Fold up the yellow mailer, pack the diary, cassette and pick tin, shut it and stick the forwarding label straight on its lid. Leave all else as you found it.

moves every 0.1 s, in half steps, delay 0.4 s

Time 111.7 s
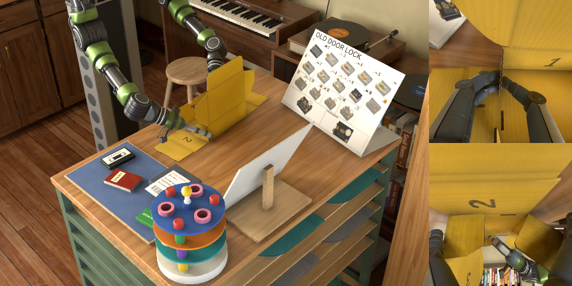C537 R465785651548568555422505562126t500399629i512603628m488604628e379712696 L508782684554565446429500430000t500507645i512492647m488492646e444715793

hold
Rt500504503i500496503m500496503
R506494500503504500500t500513509i500487508m500487508
R511488500506510497500i500487508m500487509
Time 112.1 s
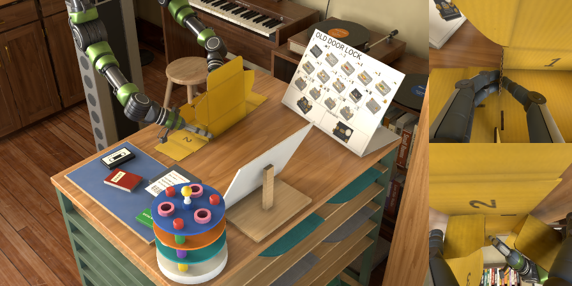C537 R465785651548568555422505562126t500399629i512603628m488601629e380712696 L508782684554565446429500430000t500507645i512492647m488492646e445715793

R517482497508514497500t500498498i500488507m500487508
R520482497510514496500i500490507m500487509
R518484496510514496500t500494496i500488508m500503498
R514486494510514496500i500488507
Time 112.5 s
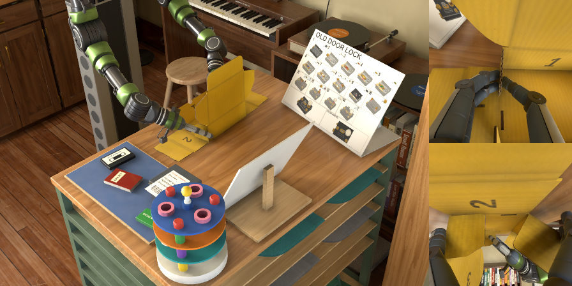C537 R466784651549567555423505563126t500406634i512592635m488598631e380712696 L508782684554565446429500430000t500507645i512492647m488492646e445715793

R514490497510516496500i500487506
R511494500510516496500t500502501i500497501m500498501
R513496504510516496500t500509506i500491504m500493505
R514498505510516496500t500515509i500485506m500488508
